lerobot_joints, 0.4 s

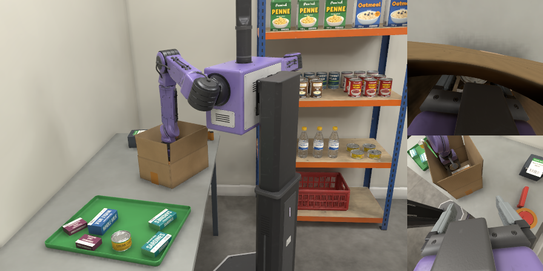R joints 81 95 91 122 -34 -65 -47, 424 -267 299, 20 71 -67, 96 -26 0, 94. L joints 115 -21 11 106 -43 -24 168, 390 153 41, 0 26 -97, 100 0 0, 74. Torso joints 826. Base. Camera -673 1216 777, 57 -74 -35, -80 -60 -4
{"right_j1.pos": 81.4, "right_j2.pos": 95.2, "right_j3.pos": 90.9, "right_j4.pos": 121.5, "right_j5.pos": -33.7, "right_j6.pos": -64.6, "right_j7.pos": -46.8, "right_grip.pos": 100, "left_j1.pos": 115.2, "left_j2.pos": -20.9, "left_j3.pos": 11.3, "left_j4.pos": 105.7, "left_j5.pos": -42.9, "left_j6.pos": -23.9, "left_j7.pos": 167.8, "left_grip.pos": 79, "t1.pos": 826.0, "forward.pos": 0.0, "left.pos": 0.0, "turn_left.pos": 0.0}

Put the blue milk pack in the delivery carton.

{"right_j1.pos": 81.4, "right_j2.pos": 95.4, "right_j3.pos": 91.0, "right_j4.pos": 121.8, "right_j5.pos": -33.7, "right_j6.pos": -64.6, "right_j7.pos": -46.7, "right_grip.pos": 100, "left_j1.pos": 128.7, "left_j2.pos": -15.5, "left_j3.pos": 17.6, "left_j4.pos": 114.4, "left_j5.pos": -38.1, "left_j6.pos": -30.1, "left_j7.pos": 164.6, "left_grip.pos": 79, "t1.pos": 826.0, "forward.pos": 0.0, "left.pos": 0.0, "turn_left.pos": 0.0}
